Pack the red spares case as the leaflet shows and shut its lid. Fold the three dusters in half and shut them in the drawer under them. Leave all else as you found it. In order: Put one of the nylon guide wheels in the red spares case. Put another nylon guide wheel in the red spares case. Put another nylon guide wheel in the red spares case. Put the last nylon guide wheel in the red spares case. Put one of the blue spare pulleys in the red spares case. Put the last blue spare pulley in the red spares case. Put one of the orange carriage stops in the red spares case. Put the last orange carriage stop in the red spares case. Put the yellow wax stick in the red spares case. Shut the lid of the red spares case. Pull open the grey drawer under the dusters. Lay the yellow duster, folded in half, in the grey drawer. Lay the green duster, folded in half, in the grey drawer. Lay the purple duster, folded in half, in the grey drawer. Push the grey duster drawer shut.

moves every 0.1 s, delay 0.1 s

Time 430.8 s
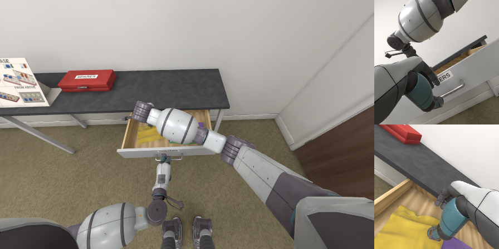C556 R441667370499600504489495599068t521514653i530602655m506602654e553632300 L469689304498577564504564423034t521469653i530415655m506415654e365632216 E498556

R544482494498502500500e536500498
R546483494498502499500e538499496
R547483494498503499500e537498495
R546483494498503499500e537496495
R547485493498502499500e538496494
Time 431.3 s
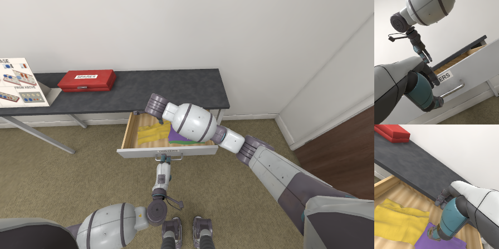C556 R464656367499600502493498600068t521514653i530602655m506602654e573631298 L469689304498577564504564423034t521469653i530415655m506415654e365632216 E498556

R547486493498502499500e538495492
R548489494e539494490
R549493496e542493487
R550497497e543493485
R550497497e543491483
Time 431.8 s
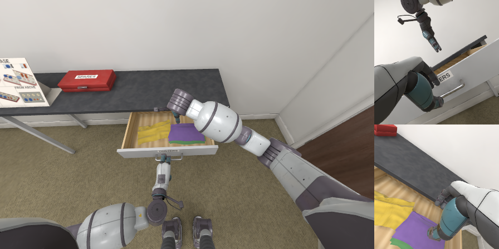C556 R489650364500600501496499600068t521514653i530602655m506602654e595628291 L469689304498577564504564423034t521469653i530415655m506415654e365632216 E498556

R550497496e543489481
R550497496e543487480
R549498496e543485479
R550498496
R550497497
